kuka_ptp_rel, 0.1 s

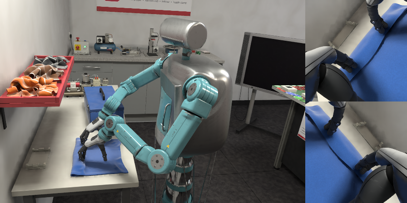R joints 51 34 -75 108 23 -72 62, 457 -97 36, -3 0 -100, 98 21 -3, 89, tips 15 -5 124, 21 99 125, 4 98 125. L joints 31 15 -49 103 9 -81 39, 458 47 36, -4 1 -100, -97 23 4, 89, tips 15 6 125, 22 -99 126, 4 -98 125. Torso joints 387. Base. Camera 441 1133 768, -21 -91 -37, -98 20 6

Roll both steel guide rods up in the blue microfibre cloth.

R: PTP_REL {A1 0.29, A2 -0.13, A3 0.21, A4 -0.62, A5 0.44, A6 0.28, A7 -0.46}
R: GRIP(89.6)
R: SET_middle({middle_x -0.1, middle_y 0.9, middle_z 0.1})
L: PTP_REL {A1 0.36, A2 -0.20, A3 0.12, A4 -0.48, A5 0.20, A6 0.07, A7 -0.20}
L: GRIP(89.6)
